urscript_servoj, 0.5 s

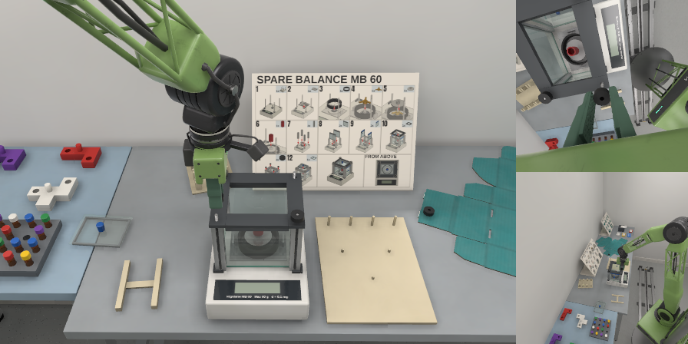R joints -3 11 129 0 41 -124, 568 29 246, 0 0 -100, -80 -61 0, 24. Torso joints 577. Base. Camera 130 -398 814, 61 47 -64, 60 -80 -1
servoj([-0.0568, 0.1856, 2.2461, 0.0005, 0.7070, -2.1650])
rq_move(196)
set_torso([0.577])
set_base([0.000, 0.000, 0.0000])

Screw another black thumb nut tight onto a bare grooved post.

servoj([-0.0616, 0.1951, 2.2635, 0.0070, 0.6825, -2.2219])
rq_move(217)
set_base([0.000, 0.000, 0.0001])
